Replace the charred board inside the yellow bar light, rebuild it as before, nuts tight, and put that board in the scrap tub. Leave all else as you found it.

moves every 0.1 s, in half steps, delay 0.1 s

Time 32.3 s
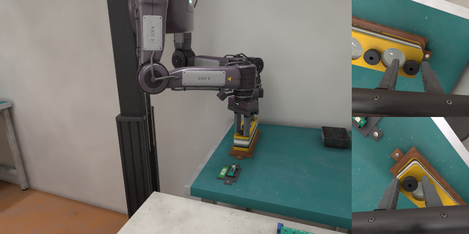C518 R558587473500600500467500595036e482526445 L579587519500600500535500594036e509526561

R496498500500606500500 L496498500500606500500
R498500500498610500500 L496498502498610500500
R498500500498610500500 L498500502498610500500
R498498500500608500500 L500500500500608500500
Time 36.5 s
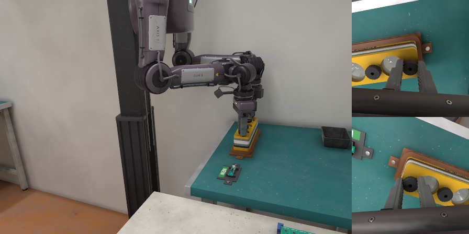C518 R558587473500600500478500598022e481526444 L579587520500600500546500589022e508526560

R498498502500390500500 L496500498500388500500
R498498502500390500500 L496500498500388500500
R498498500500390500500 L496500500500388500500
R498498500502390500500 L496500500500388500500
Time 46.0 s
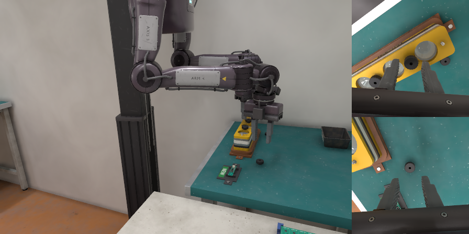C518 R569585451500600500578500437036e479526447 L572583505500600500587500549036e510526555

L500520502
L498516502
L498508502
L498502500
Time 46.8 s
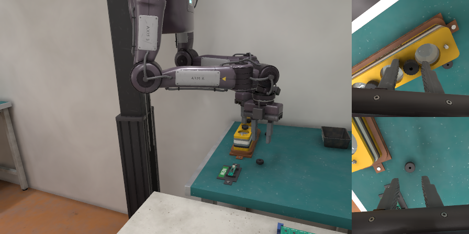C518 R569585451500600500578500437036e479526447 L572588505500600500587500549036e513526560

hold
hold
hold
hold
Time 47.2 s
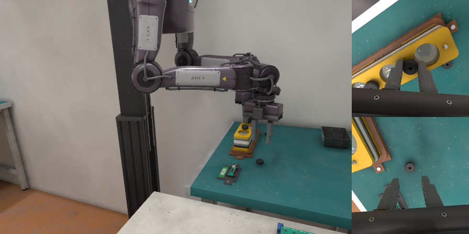C518 R569585451500600500578500437036e479526447 L573588505500600500587500549023e513526559

hold
L498500500500454500500
L498500500500406500500
L496500502500390500500
L496500502500388500500
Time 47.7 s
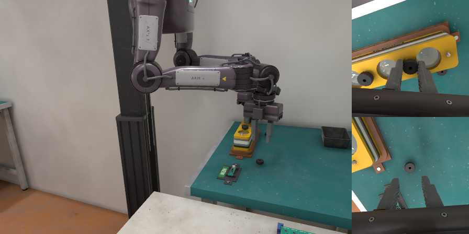C518 R569585451500600500578500437036e479526447 L573588505500600500557500582022e510526561

L496500502500388500500
L496500502500388500500
L496500500500388500500
L496500500500390500500
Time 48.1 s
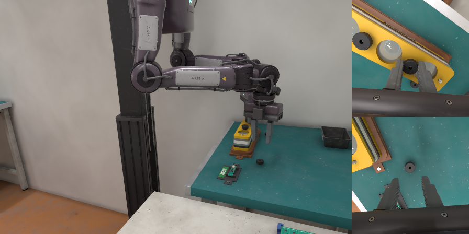C518 R569585451500600500578500437036e479526447 L573588505500600500475500597022e507526563

L496498500500390500500
L496498500500388500500
L496500500500388500500
L496500500500388500500
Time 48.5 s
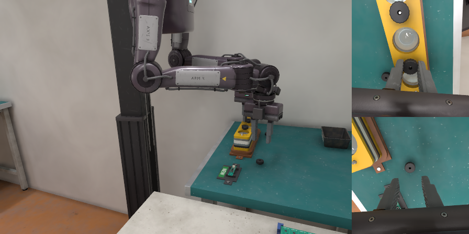C518 R569585451500600500578500437036e479526447 L573588505500600500411500545022e505526565

L496498500500388500500
L496498500500390500500
L496500500500390500500
L496500500500388500500
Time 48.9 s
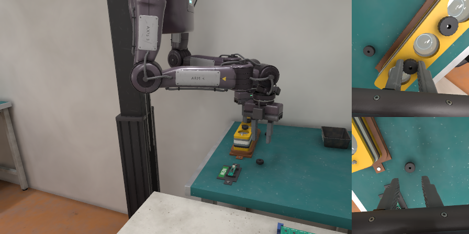C518 R569585451500600500578500437036e479526447 L573588505500600500407500463022e505526565

L498500500500388500500
L498500500500390500500
L498500500500388500500
L498500500500388500500e518502482
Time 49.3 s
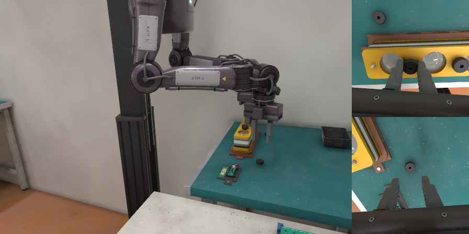C518 R569585451500600500578500437036e479526447 L572588505500600500467500406022e507526563

L498500500500390500500
L498500500500392500500
L498500500500392500500
L498500500500390500500
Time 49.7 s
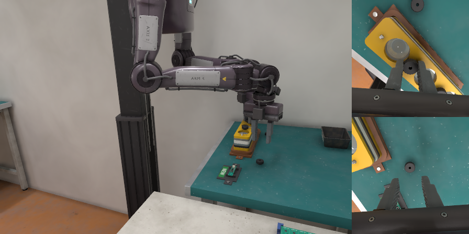C518 R569585451500600500578500437036e479526447 L572587505500600500550500413022e510526559

L498500500500390500500e510500485
L498500502500390500500e503500494
L498500502500390500500e500500498
L496500502500392500500e500500498
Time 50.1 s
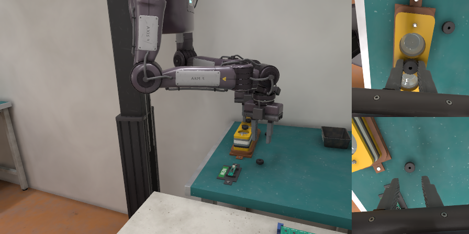C518 R569585451500600500578500437036e479526447 L573587505500600500598500481022e511527557

L496500502500392500500e500500498
L496500502500390500500e502500498
L496500502500390500500e502500498
L496500502500398500514e500498502
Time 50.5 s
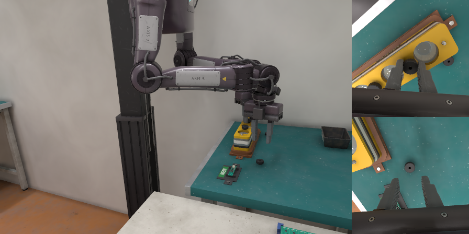C518 R569586451500600500578500437036e479526447 L573587505500600500580500561022e512527557

L496500502500438500500
L496500502500480500500
hold
L500498500500508500500
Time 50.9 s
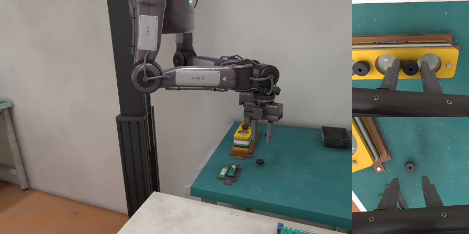C518 R569585451500600500578500437036e478526447 L572588505500600500550500586036e511526557

L500498500500548500500
L500498500500590500500
L498498502500606500500
L498500504500610500500
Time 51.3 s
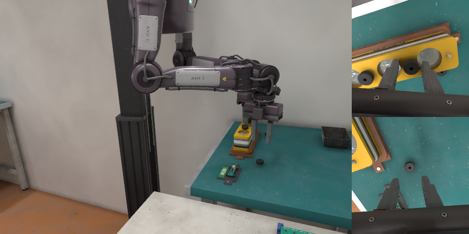C518 R569586451500600500578500437036e479526447 L572587505500600500584500554036e510526561

L498500502500610500500
L498498500500608500500
L498498500500610500500
L498500500500610500500
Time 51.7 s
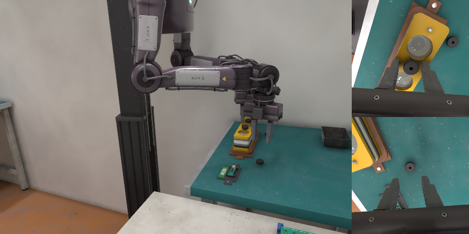C518 R569585451500600500578500437036e479526447 L572587505500600500596500472036e507526564

L500498502498608500500
L498498502498608500500
L498500500500608500500
L498500500500610500500
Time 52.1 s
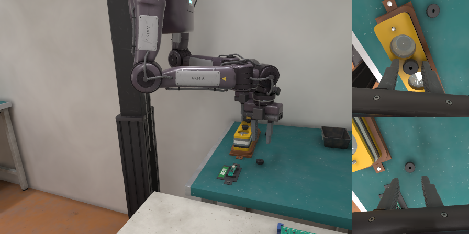C518 R569585451500600500578500437036e479526447 L572587505500600500543500410036e505526565

L498498500500610500500
L498498500500608500500
L500500502500608500500
L498500502500610500500
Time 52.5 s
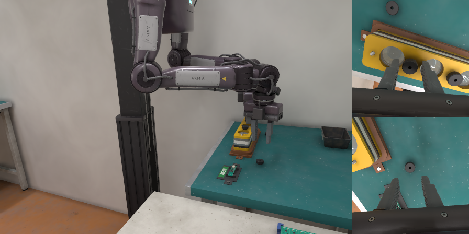C518 R569585451500600500578500437036e479526447 L572587505500600500460500408036e505526565

L498498500500610500500
L498498500500608500500
L498500500500608500500
L500500500500610500500e522502484
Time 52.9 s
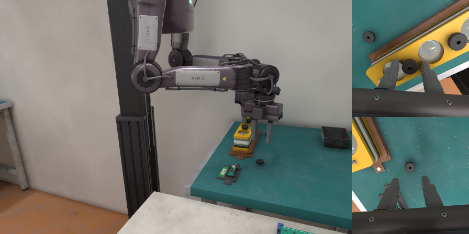C518 R569585451500600500578500437036e479526447 L572587505500600500409500460036e506526564

L500498500500610500500
L498498500500608500500
L498500502500608500500
L498500502502610500500
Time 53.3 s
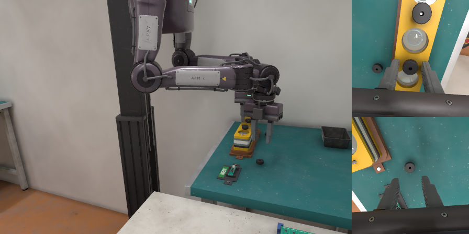C518 R569585451500600500578500437036e479526447 L572587505500600500414500551036e512526561

L498498500502610500500e515500489
L498498500500610500500e503500494
L496500502500608500500e498500498
L498500502500608500500e500500498
